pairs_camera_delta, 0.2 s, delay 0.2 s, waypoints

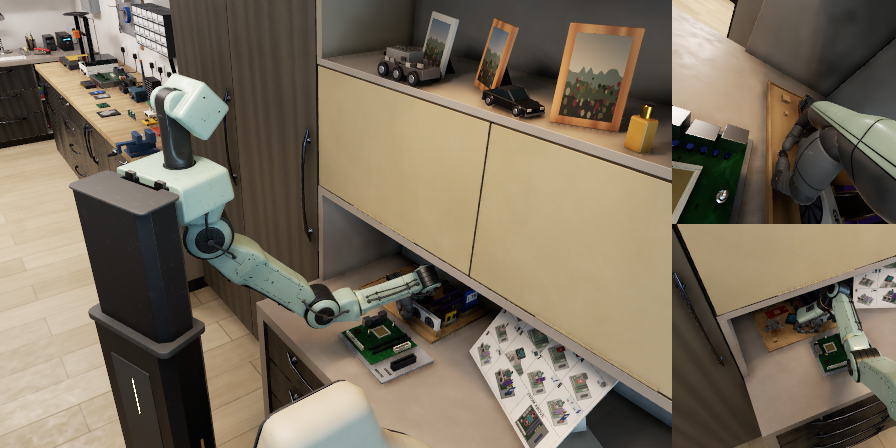R 222 298 1867, -2 86 51, -19 -51 84, 4, tips 23 38 128, 24 71 131, 8 52 80, -13 50 71. Base. Camera 1148, 1 -88 -47

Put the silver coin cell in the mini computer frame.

position x=-4 y=-11 z=-5 rotation rx=+0.5 ry=+0.7 rz=-0.3 grip=-3 thumb thumb_x=+0 thumb_y=+4 thumb_z=-1 index index_x=+0 index_y=-3 index_z=-1 middle middle_x=+0 middle_y=+1 middle_z=-1 ring ring_x=+0 ring_y=+0 ring_z=-1 | base forward=+0 left=+0 turn_left=+0.0
